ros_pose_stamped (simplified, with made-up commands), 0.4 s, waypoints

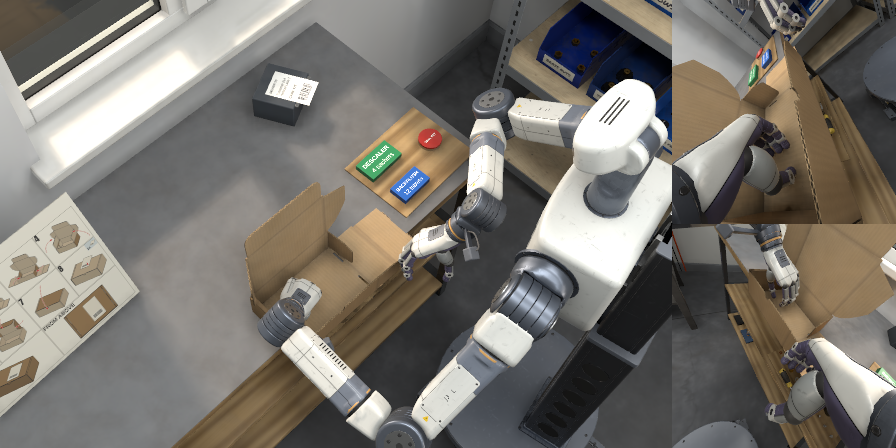R 291 129 872, -19 19 -96, 89 45 -9, 65, tips 15 7 124, 21 86 125, 4 87 125, -12 87 121, -27 89 109. L 483 336 818, 21 -3 -98, -7 100 -4, 29, tips 13 -26 123, 20 -69 125, 4 -70 125, -12 -70 121, -27 -72 109. Base. Camera 8 929 2538, 27 -41 -87, -82 -57 1
right_pose: {position: {x: 0.2914, y: 0.1288, z: 0.8724}, orientation: {x: -0.522, y: -0.842, z: -0.028, w: 0.133}}
right_gripper: {position: 0.0648}
right_thumb: {thumb_x: 0.0153, thumb_y: 0.0067, thumb_z: 0.1242}
right_index: {index_x: 0.0213, index_y: 0.0863, index_z: 0.1251}
right_middle: {middle_x: 0.0038, middle_y: 0.0866, middle_z: 0.1253}
right_ring: {ring_x: -0.0124, ring_y: 0.0873, ring_z: 0.1213}
right_little: {little_x: -0.0271, little_y: 0.0891, little_z: 0.1092}
left_pose: {position: {x: 0.4827, y: 0.3360, z: 0.8177}, orientation: {x: -0.039, y: 0.993, z: -0.018, w: 0.107}}
left_gripper: {position: 0.0287}
left_thumb: {thumb_x: 0.0135, thumb_y: -0.0255, thumb_z: 0.1231}
left_index: {index_x: 0.0204, index_y: -0.0688, index_z: 0.1248}
left_middle: {middle_x: 0.0042, middle_y: -0.0696, middle_z: 0.1248}
left_ring: {ring_x: -0.0122, ring_y: -0.0698, ring_z: 0.1214}
left_little: {little_x: -0.0275, little_y: -0.0723, little_z: 0.1091}
base: {forward: 0.0000, left: 0.0000, turn_left: 0.000}

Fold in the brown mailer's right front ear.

right_pose: {position: {x: 0.3374, y: 0.1302, z: 0.8442}, orientation: {x: -0.610, y: -0.781, z: -0.075, w: 0.109}}
right_gripper: {position: 0.0650}
right_thumb: {thumb_x: 0.0154, thumb_y: 0.0066, thumb_z: 0.1242}
right_index: {index_x: 0.0213, index_y: 0.0865, index_z: 0.1251}
right_middle: {middle_x: 0.0038, middle_y: 0.0868, middle_z: 0.1253}
right_ring: {ring_x: -0.0123, ring_y: 0.0871, ring_z: 0.1213}
right_little: {little_x: -0.0271, little_y: 0.0893, little_z: 0.1094}
left_pose: {position: {x: 0.4835, y: 0.3366, z: 0.8048}, orientation: {x: -0.038, y: 0.994, z: -0.024, w: 0.101}}
left_gripper: {position: 0.0110}
left_thumb: {thumb_x: 0.0168, thumb_y: -0.0398, thumb_z: 0.1200}
left_index: {index_x: 0.0207, index_y: -0.0612, index_z: 0.1237}
left_middle: {middle_x: 0.0042, middle_y: -0.0655, middle_z: 0.1238}
left_little: {little_x: -0.0276, little_y: -0.0722, little_z: 0.1091}
base: {forward: 0.0001, left: -0.0001, turn_left: 0.000}
